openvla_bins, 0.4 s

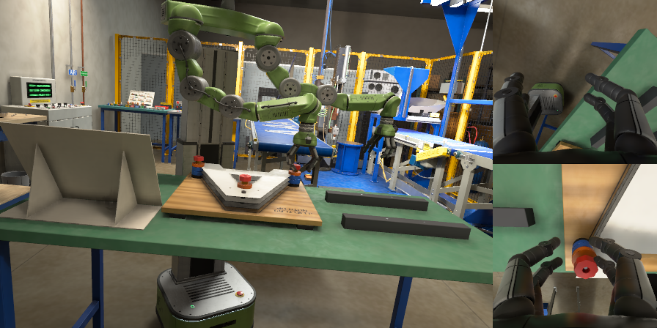R 225 14 1333, -9 97 20, -100 -8 -4, 43, tips 18 -29 147, 18 30 147, -18 39 147, -18 -29 146. L 654 -46 1588, -8 97 21, 48 23 -85, 91, tips 19 23 146, 18 -84 143, -18 -84 142, -18 23 146. Base. Camera 402, 8 -97 -21

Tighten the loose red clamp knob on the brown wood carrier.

112 123 137 128 128 128 88 128 128 128 128 128 128 128 126 128 128 128 128 128 128 130 128 128 128 183 128 128 128 128 128 128 128 128 128 128 128 128 128 128 129
